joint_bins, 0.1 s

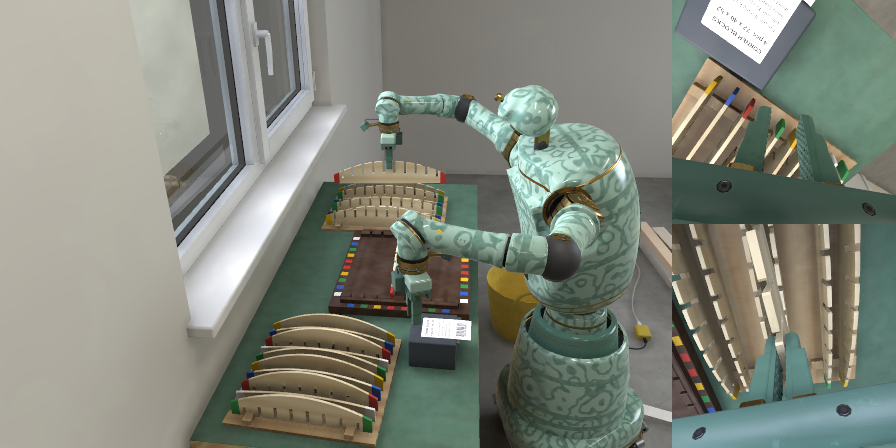R joints 132 68 -102 94 -124 124 -11, 529 -426 180, 1 0 -100, -12 -99 0, 5. L joints 137 67 -112 91 141 -118 74, 534 438 166, -1 1 -100, -20 98 1, 25. Torso joints 165. Base. Camera 654 1621 1001, 3 -89 -45, -100 0 -6

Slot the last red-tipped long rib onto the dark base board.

127 122 130 135 132 127 127 1 128 128 128 128 128 128 128 58 129 128 128 128
